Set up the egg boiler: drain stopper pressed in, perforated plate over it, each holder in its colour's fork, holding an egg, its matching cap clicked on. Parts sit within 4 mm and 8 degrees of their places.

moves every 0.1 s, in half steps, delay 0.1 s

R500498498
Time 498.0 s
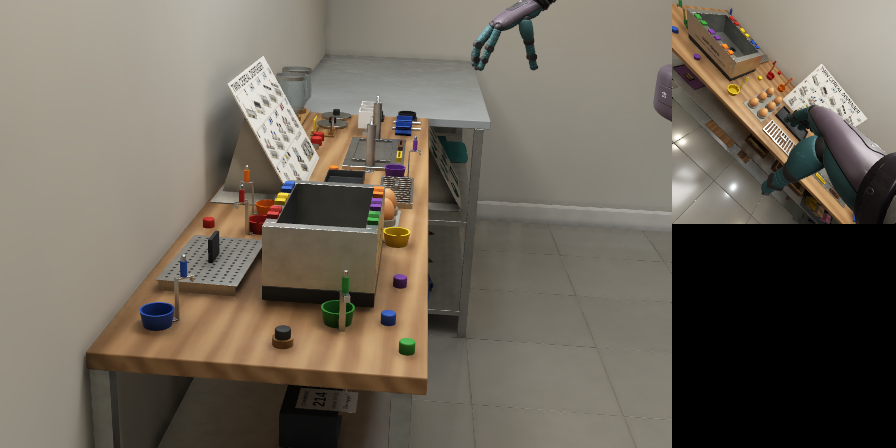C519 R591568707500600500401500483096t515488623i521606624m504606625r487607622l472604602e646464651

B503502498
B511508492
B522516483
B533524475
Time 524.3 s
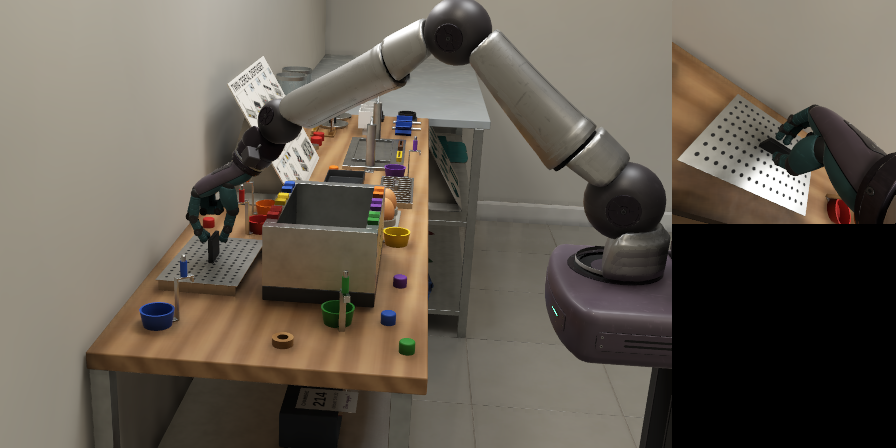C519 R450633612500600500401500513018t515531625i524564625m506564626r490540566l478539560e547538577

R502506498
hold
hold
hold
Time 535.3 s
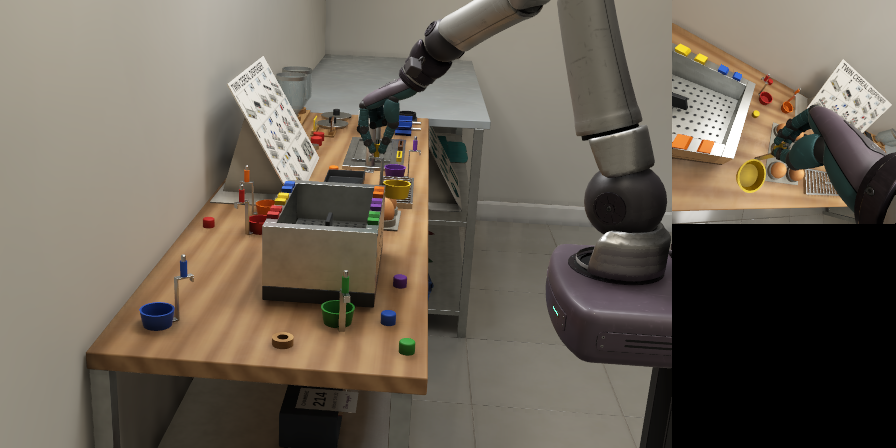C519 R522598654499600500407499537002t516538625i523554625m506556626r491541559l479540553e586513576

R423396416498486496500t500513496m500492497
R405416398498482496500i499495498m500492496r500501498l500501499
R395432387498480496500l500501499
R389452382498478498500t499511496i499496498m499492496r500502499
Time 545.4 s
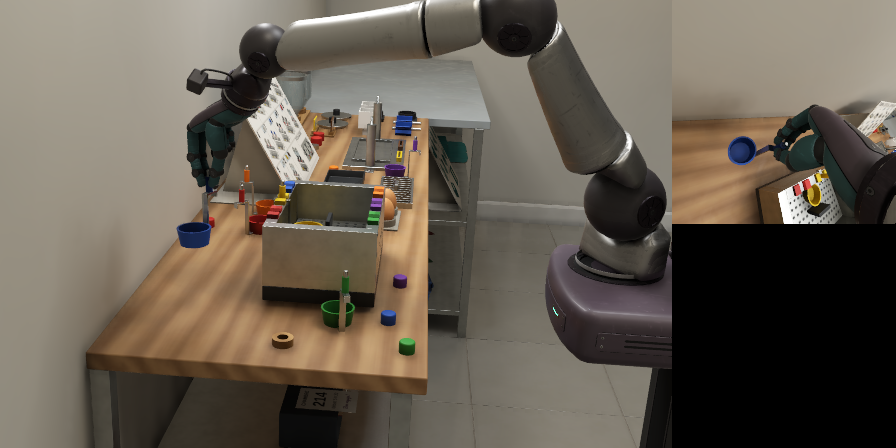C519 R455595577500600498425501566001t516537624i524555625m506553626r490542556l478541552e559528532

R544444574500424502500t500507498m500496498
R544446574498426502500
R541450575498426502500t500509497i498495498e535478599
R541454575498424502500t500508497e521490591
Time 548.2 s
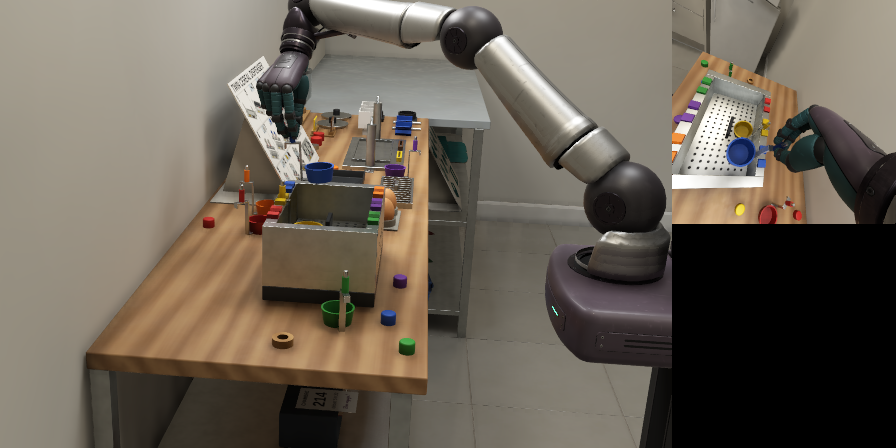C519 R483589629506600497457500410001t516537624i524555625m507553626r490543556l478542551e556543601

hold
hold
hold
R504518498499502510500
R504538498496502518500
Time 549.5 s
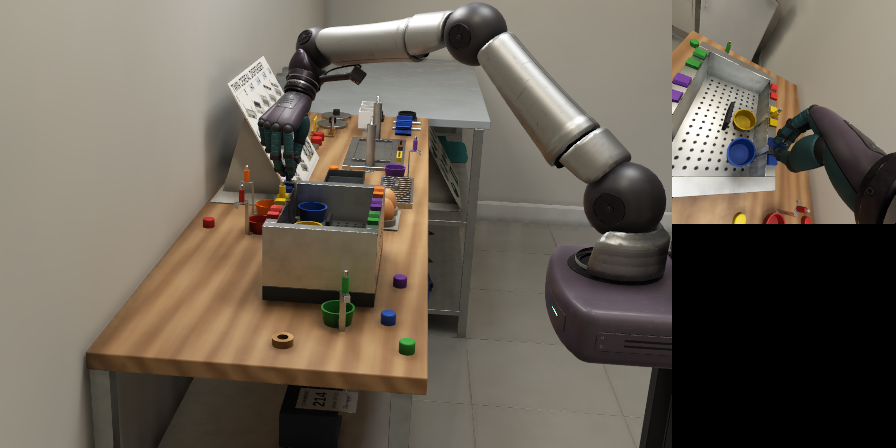C519 R482608629498600495455495411001t515537624i524554625m506553626r490543556l478542551e557541601

R502514498m500497499
hold
hold
hold
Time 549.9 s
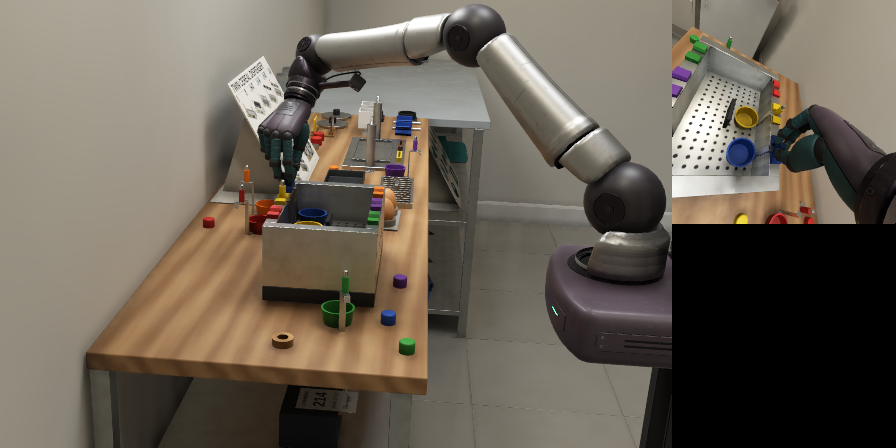C519 R482610629498600495455495411002t515537624i523554625m506553626r490543556l478542551e557542601

hold
R502500498t500504499i500498499m500498499
R502502498t501500500i500499500m500499500
Rt500498500i500502500m500502500
R502498498t500496500i500504500m500505500
R502482498t500493500i500508500m500511500r500499502l500499501
R500458498i500507500m500511500r500497503l501498505
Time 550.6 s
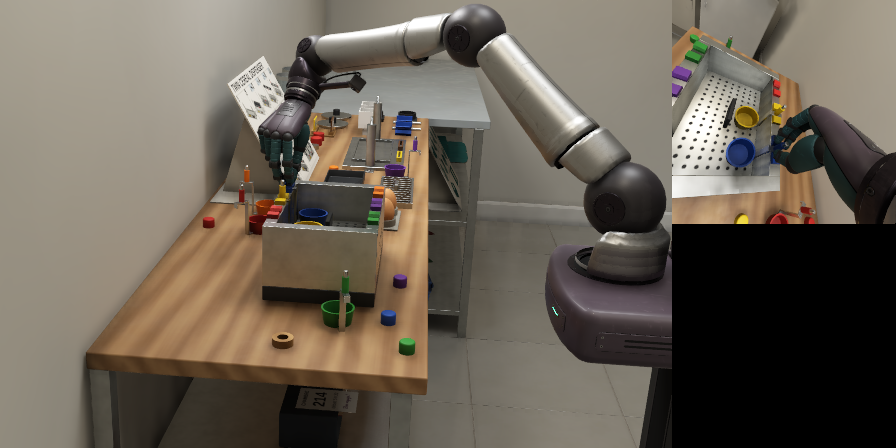C519 R482610629498600495455495411011t515532624i524559625m506559626r490542556l478542551e557542601

R499436494t500498500i500504500m500505500r500498506l500499503
R492426483r500499504l501499505
R477428453502504500500m500498500l501499504
R459438419502506498500r500500502
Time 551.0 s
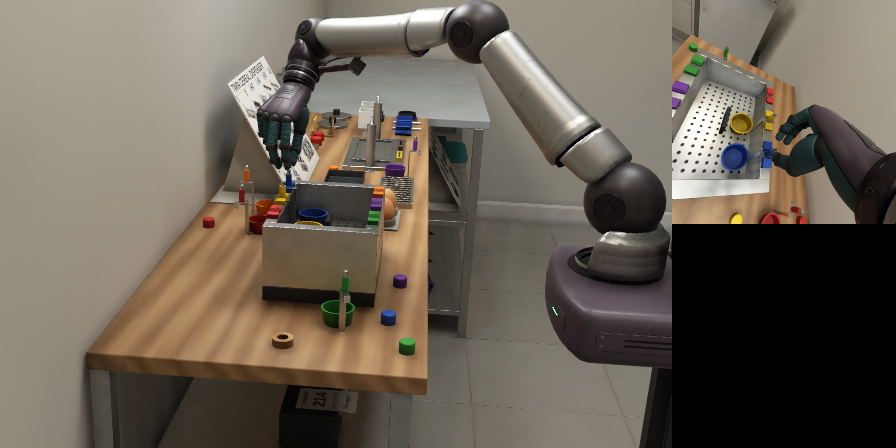C519 R481599627498600495455495411018t515530624i524563625m506564626r490540562l479540557e558539599

R443452386502510498500r500500502l500499502
R433468367502512498500r500500502l500500502
R428482357502512498500r500500502
R427494354504514498500r500500502e479476423
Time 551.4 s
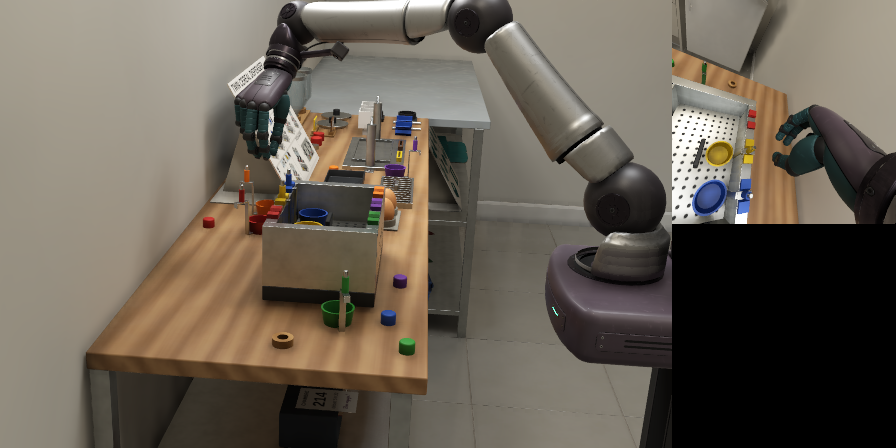C519 R472594610499600497450496413017t515530624i524563625m506563626r490540564l479539559e557535592

R425504352504514500500r500500502
R427514354504514500500
R428526359502512500500
R433536369502512500500
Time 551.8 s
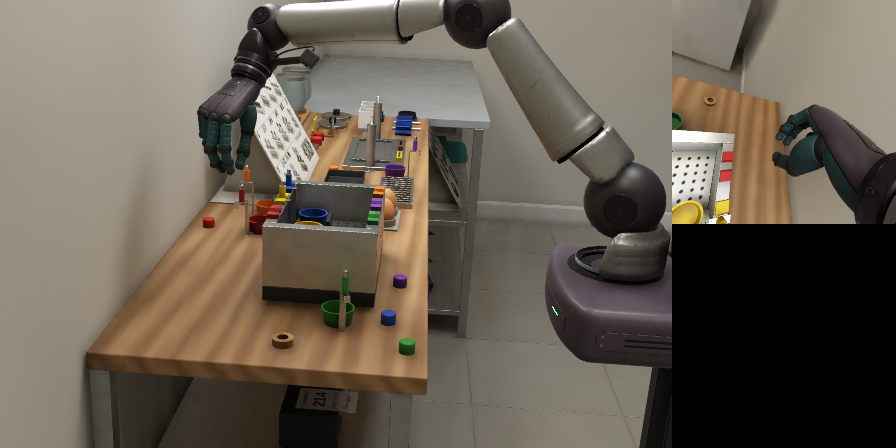C519 R460595587499600499444499417017t515530624i524563625m506563626r490540566l479539560e554532580

R445546391502510500500
R458550416502508500500
R476546447
R487536470
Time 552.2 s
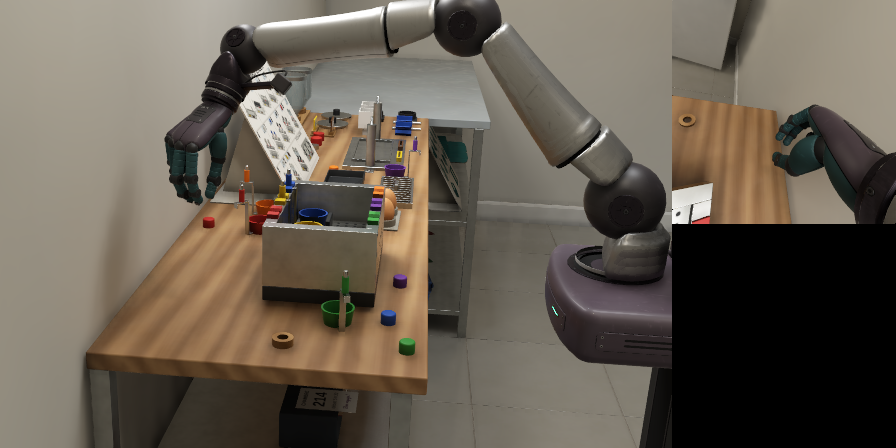C519 R450603568500600500439500420017t515530624i524563625m506563626r490540566l479539560e548534571

R495522487
hold
hold
hold
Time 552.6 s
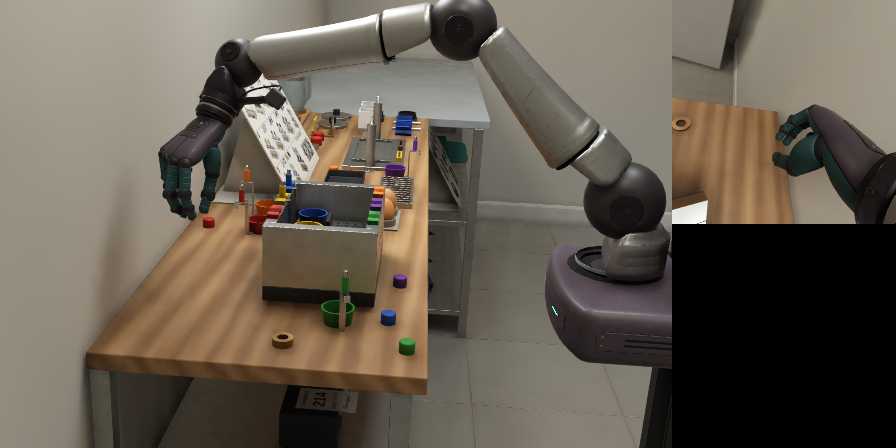C519 R450606567500600500439500421017t515530624i524563625m506563626r490540566l479539560e547535571

hold
hold
hold
R503498504
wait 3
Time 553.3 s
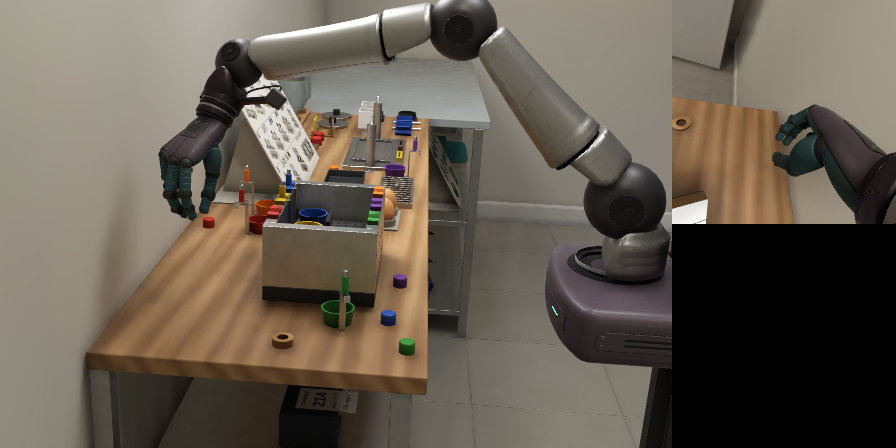C519 R450606567500600500439500421017t515530624i524563625m506563626r490540566l479539560e547535571

hold
B500497500
B500490500
B500480500
R503498504500500500500 B500469500
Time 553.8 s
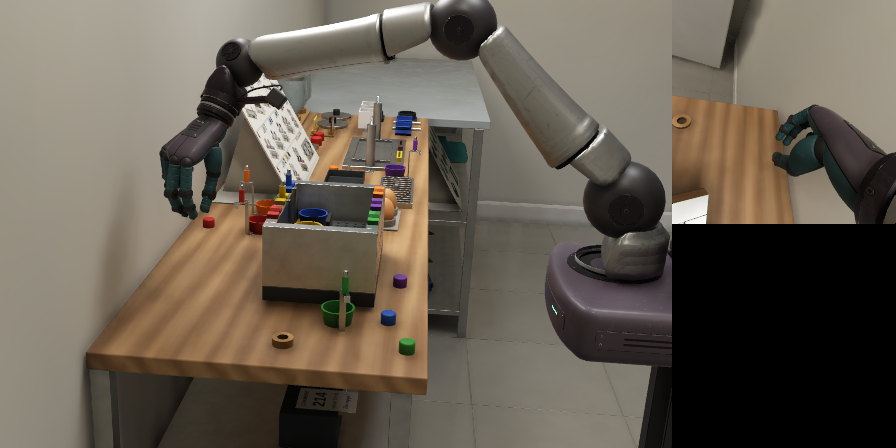C519 R450606570500600500439500421017t515530624i524563625m506563626r490540566l479539560e548535575

B500458500
B500450500
B500443500
B501438500
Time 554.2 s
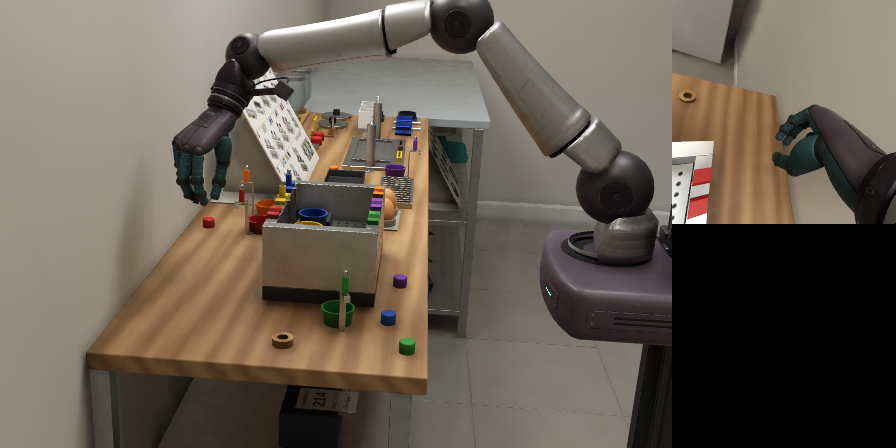C519 R452606588500600500439500421017t515530624i524563625m506563626r490540566l479539560e549535589

B501434500
B500432500
B500431501
R502498500 B500433501
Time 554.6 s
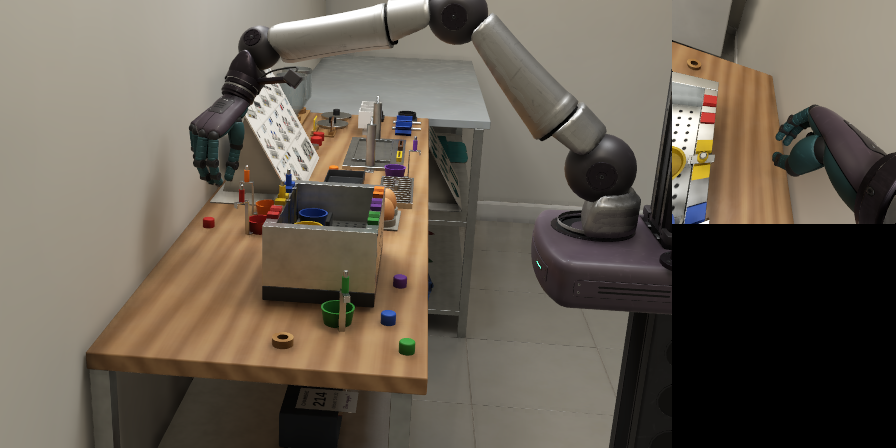C519 R454606616500600500439500421017t515530624i524563625m506563626r490540566l479539560e552535616

B501436500
B501441499
B500448500
B500456500
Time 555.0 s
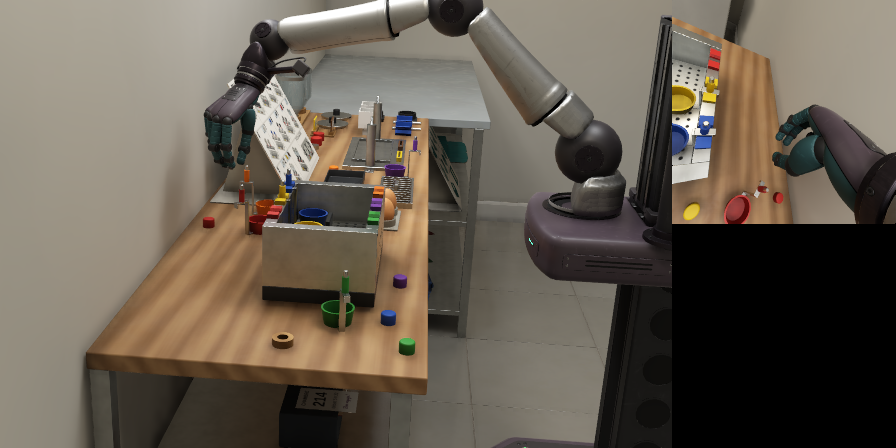C519 R456606646500600500439500421017t515530624i524563625m506563626r490540566l479539560e554535649

B500465500
B500474500
B500485500
hold
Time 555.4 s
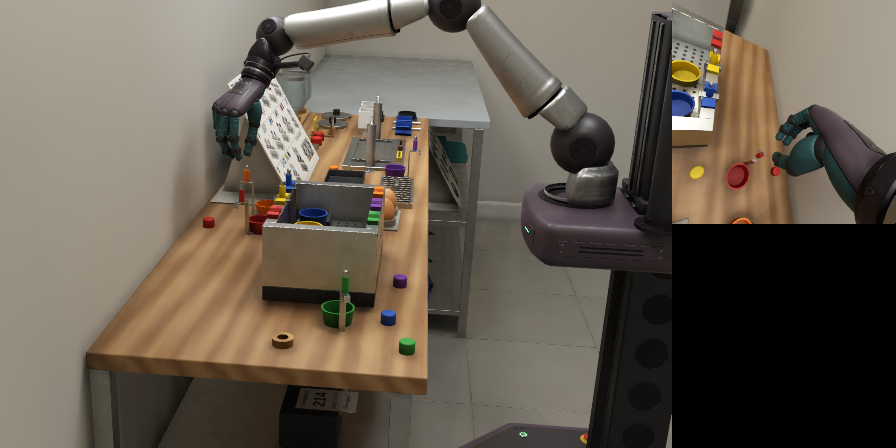C519 R458606657500600500439500420017t515530624i524563625m506563626r490540566l479539560e556535661

hold
hold
hold
hold
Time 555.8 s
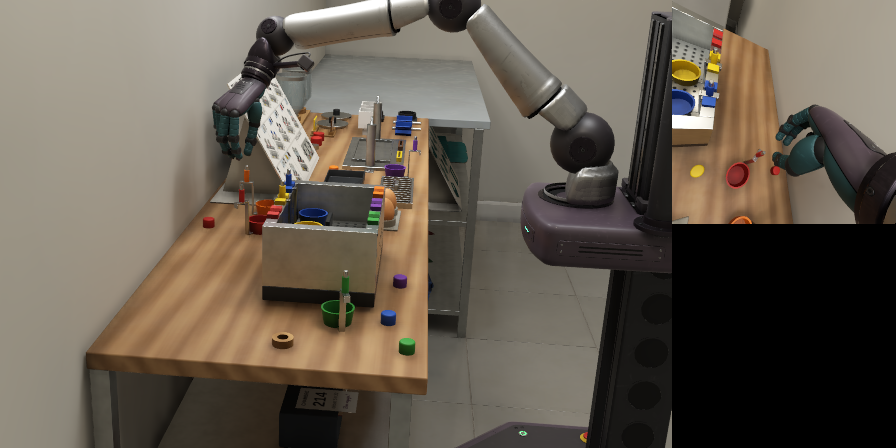C519 R458606657500600500439500420017t515530624i524563625m506563626r490540566l479539560e555535661

hold
hold
R504512500
R504526500
R504542500
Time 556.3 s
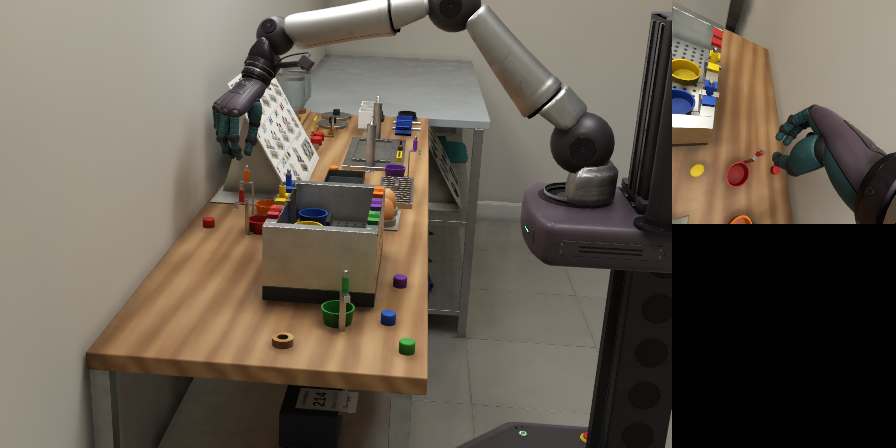C519 R458606657500600500439500421017t515530624i524563625m506563626r490540566l479539560e555535661

R502548500
R502542500
R502530502
R504516502
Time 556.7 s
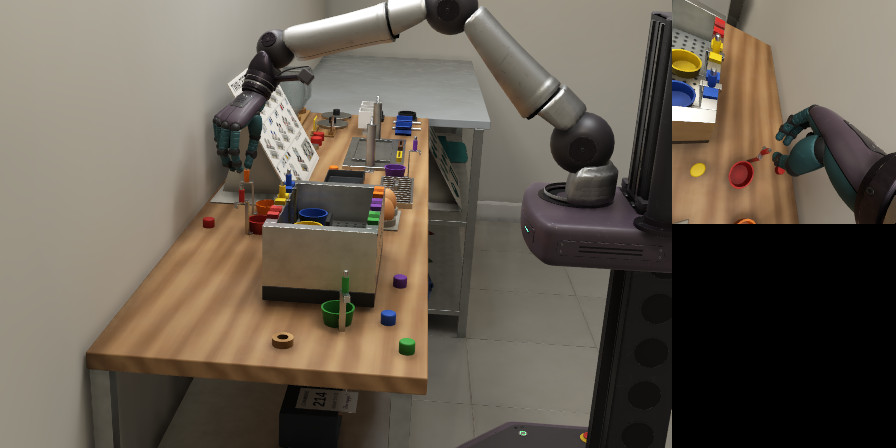C519 R458614657500600500439500420017t515530624i524563625m506563626r490540566l479539560e554537662

hold
hold
hold
hold
hold
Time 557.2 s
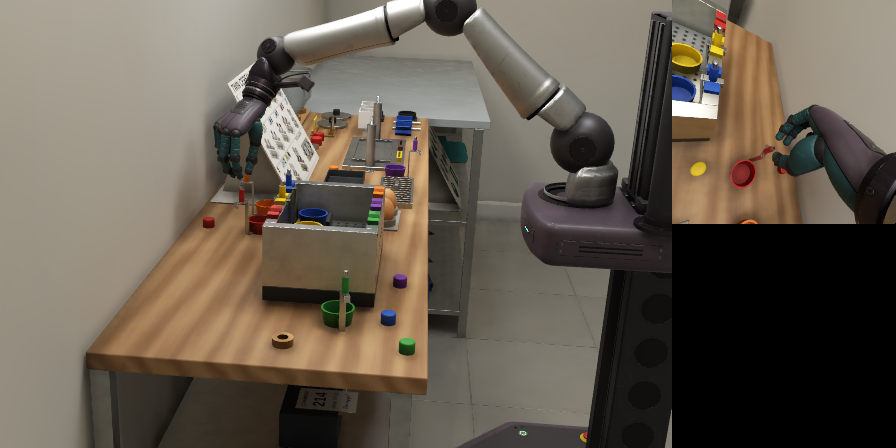C519 R458615657500600500439500421017t515530624i524563625m506563626r490540566l479539560e554537662

hold
R500498498
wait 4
R502518500
R502536498
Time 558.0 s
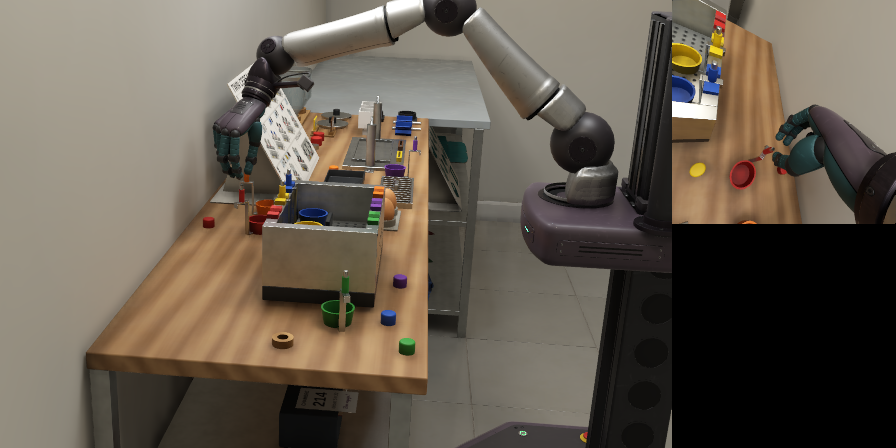C519 R458615657500600500439500421017t515530624i524563625m506563626r490540566l479539560e554537662

R502552498
R502554498
R502544500
R502530500
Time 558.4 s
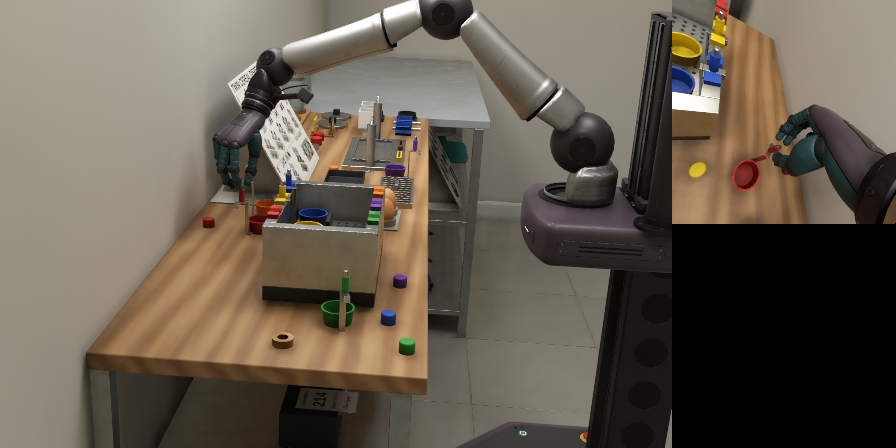C519 R458623656500600500439500421017t515530624i524563625m506563626r490540566l479539560e552540663

R502516500
hold
hold
hold
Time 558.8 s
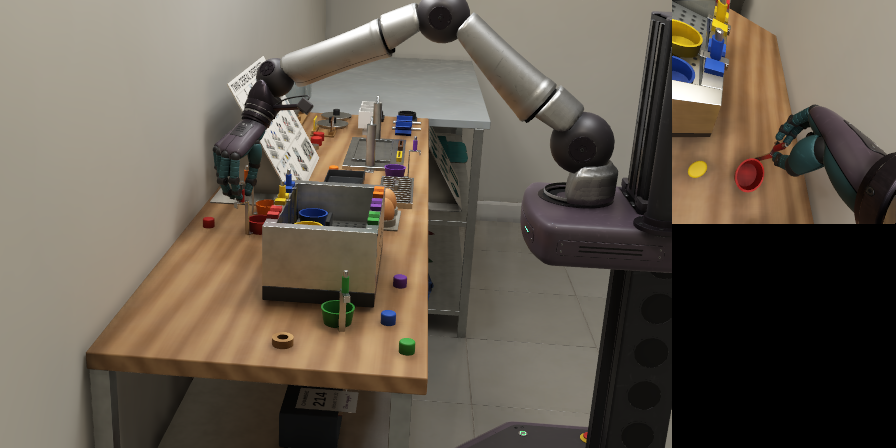C519 R458626656500600500439500421017t515530624i524563625m506563626r490540566l479539560e551540663

Rt500505500i500496500m500494500
hold
Rt500505500i500495500m500494499
Rt500505500i500495500m500494499
Ri500495500m500495500
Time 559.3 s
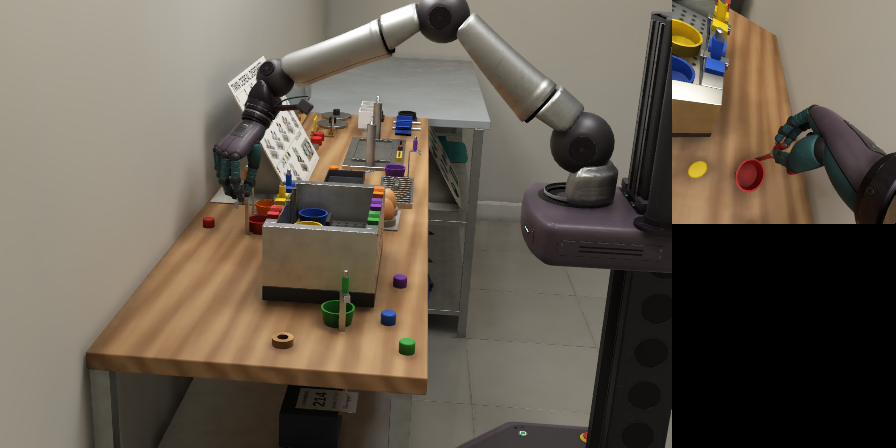C519 R458626656500600500439500421007t515535624i524558625m506556625r490540566l479539560e551540663

Rt500501500i500495500m501500500
Rt500503499i500499499m500499499
Rt500508498i499498499m500497498r500500499l500500499
Rt500510497i499497499m499495498r500500497l500500497
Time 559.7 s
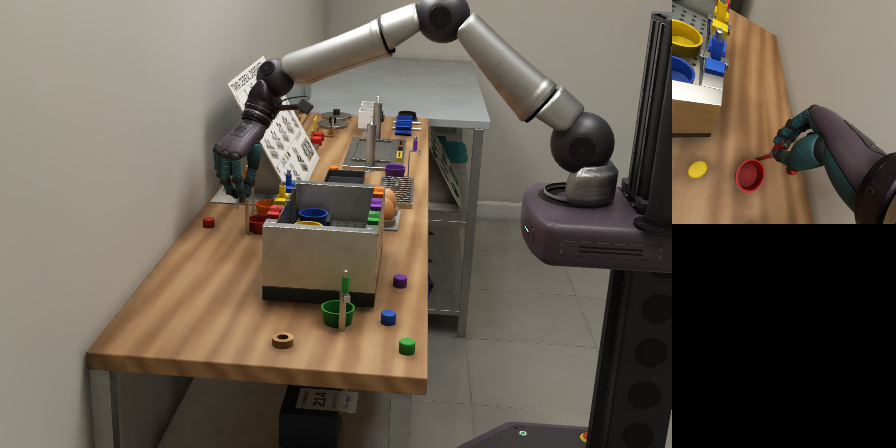C519 R458626656500600500439500421004t515536625i524556625m506555625r490540566l479539560e551540663

Ri499496499l501500497
R502496500i499495498r500500497
R502484500r500500497l501501498
R502464500l500500498
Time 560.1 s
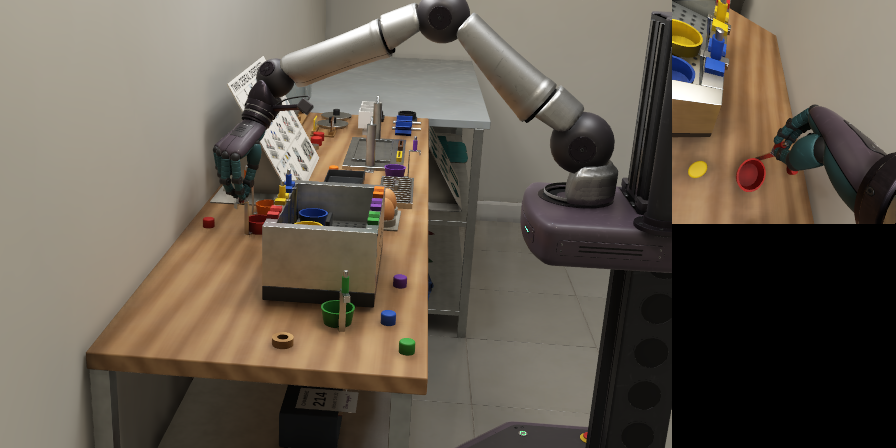C519 R458626656500600500439500421001t515538624i524556625m506553625r490540563l479540557e551540663

R504430497500502500500r500500497l500500498
R505400493r500500497l500500498
R508370481500508500500
R514352465500512498500r500501498l500501498e543448459
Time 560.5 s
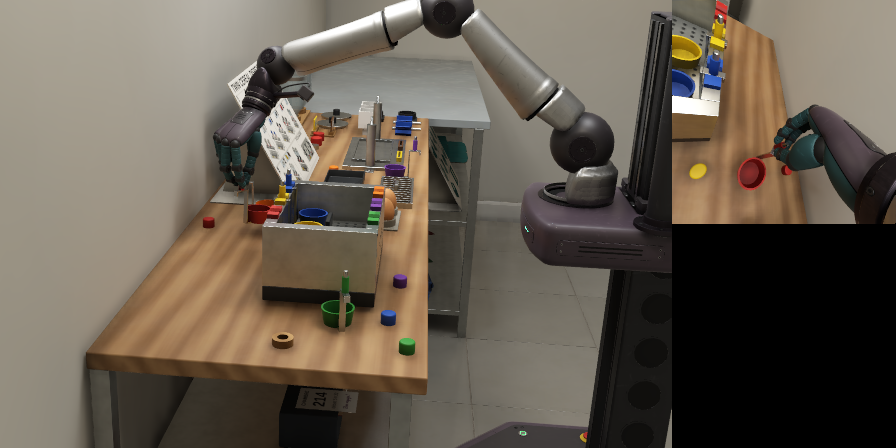C519 R458615656500600500439500421001t515538624i524556625m506553625r490540559l479540554e555535661

R521348444500522498500
R527354423500528498500
R534370401500538498500r499501499l500501499
R540388384500544498500
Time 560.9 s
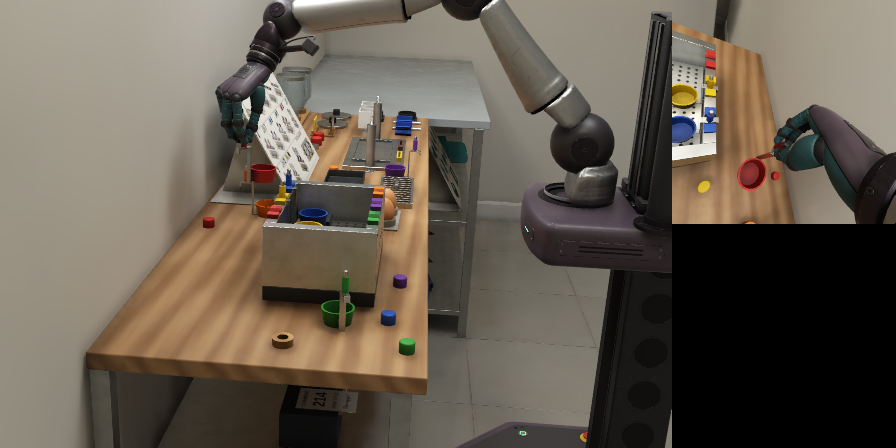C519 R461592646501600500430501429001t515538624i524556625m506553625r490541558l478541552e565525652

R546410367500550498500
R550432355502554496500t501509497i498495498r500502499
R552458347500558496500t501510496i498494498m500496498l500500499
R553480343500560496500t501511496i498493498
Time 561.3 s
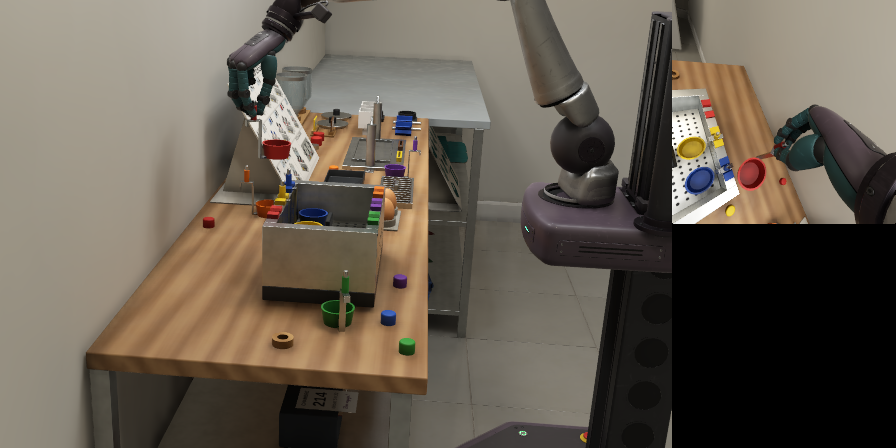C519 R468578625503600501413503451001t515538624i524556625m506553625r490542556l478542552e579517638

R552506347500560498500
R549528357500556498500
R540548384500544500500
R530560415498532500500e516510437
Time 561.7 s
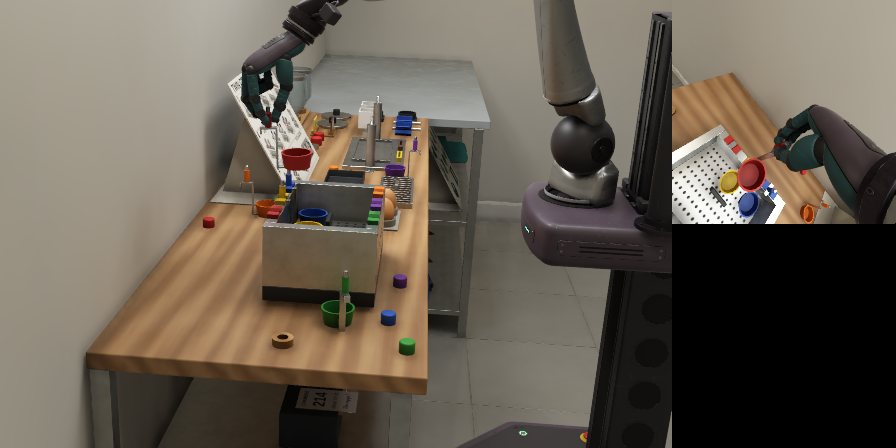C519 R476578603505600500403505478001t515538624i524556626m506553625r490543556l478542551e586515629

R518558452498520500500
R511544479t501507498i499495498m500497499
R505526495500504500500
hold
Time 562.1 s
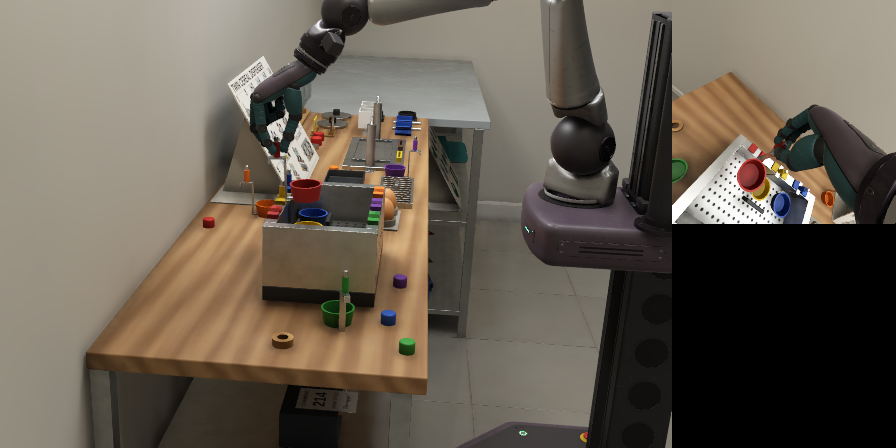C519 R479587592505600499400505492001t515538624i524556626m506553625r490543556l478542551e588516621

Rm500498499
hold
hold
R504516500500506502500
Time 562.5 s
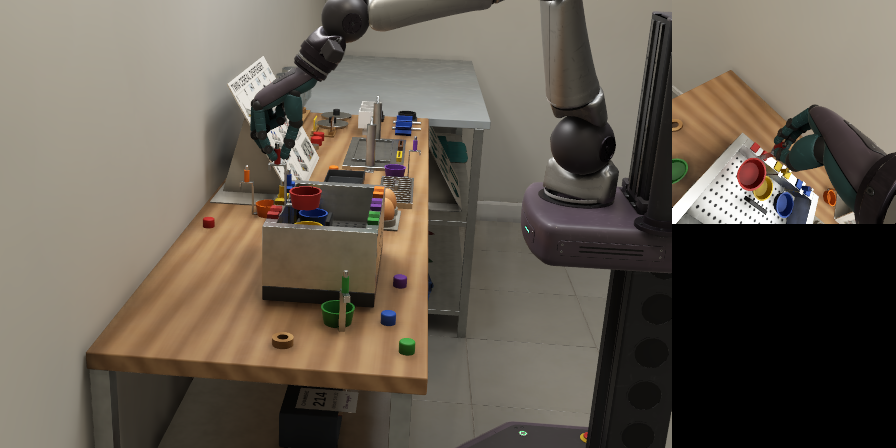C519 R479589592505600499400505493001t516538624i524555625m506553625r490543556l478542551e588517620

R504538500500512502500
R504560500500512502500
R502572502
R498570504
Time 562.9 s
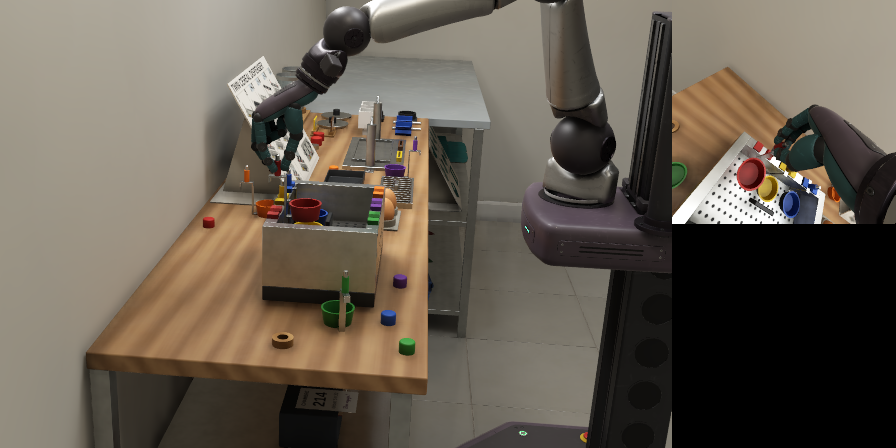C519 R479597592504600499400504498001t516538624i524555625m506553625r490543556l478542551e587518617

R496562503
R498550504
R500542502
R500532502
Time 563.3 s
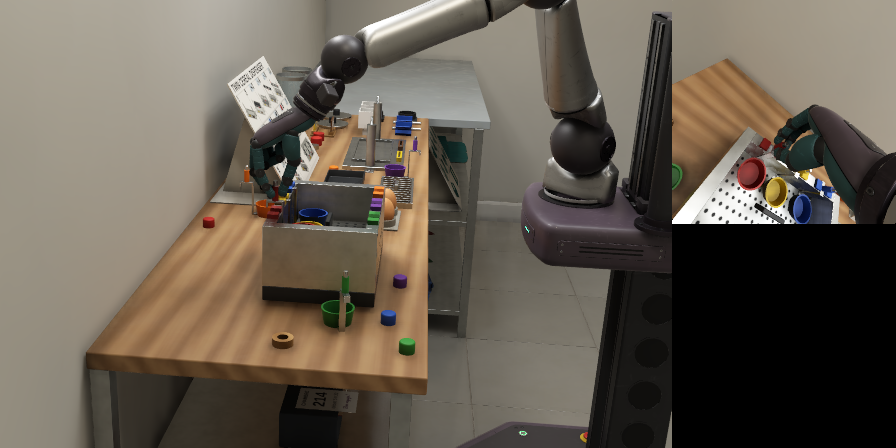C519 R479606592504600499400504499001t516538624i524555625m506553625r490543556l478542551e585520616

R502524502
R502514502
hold
hold
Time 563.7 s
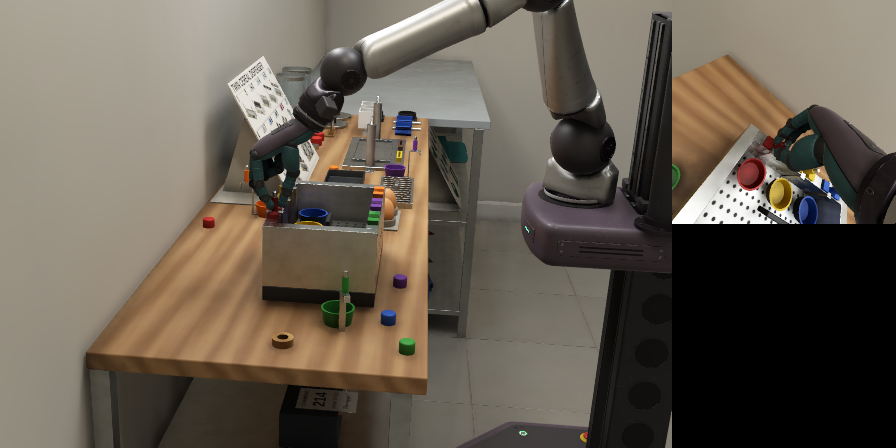C519 R479610592504600499400504499001t516538624i524555625m506553625r490543556l478542551e583521615

hold
R502500502t500506498i499496498m500499499
R502502502t500502500i500499500m500499500
Rt500499500i500501500m500501500
R502496500t500497500i500503500m500503500
